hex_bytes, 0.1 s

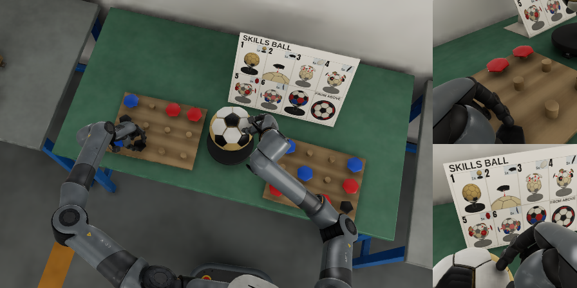R 109 1307 510, -58 79 20, 65 30 70, 13, tips 17 26 124, 25 66 125, 6 44 75, -13 40 67. L -287 1504 520, 32 92 -25, -48 -7 -87, 12, tips 16 -27 123, 25 -65 125, 6 -45 64, -14 -42 56. Base. Camera 2334, 0 95 33, 100 0 0

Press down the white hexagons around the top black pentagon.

7F18017E4800800800DCF8008008008008008008008008008008008008027F7800800800800FFF800800800800800800800800800800800800800800800
